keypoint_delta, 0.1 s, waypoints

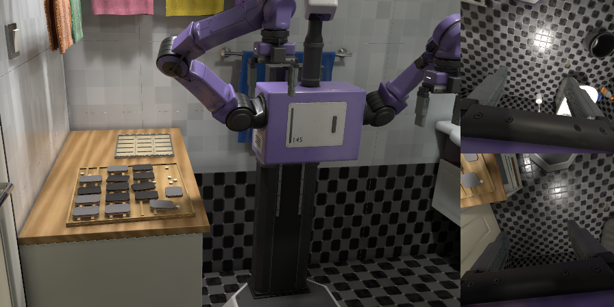R 112 226 1145, 0 100 0, 98 0 21, 94. L 529 279 1103, 0 100 0, 98 0 21, 94. Base. Camera 597, 1 33 95, 100 -3 0

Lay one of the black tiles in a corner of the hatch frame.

R501500500 L501500501499500499499500499 B500500393
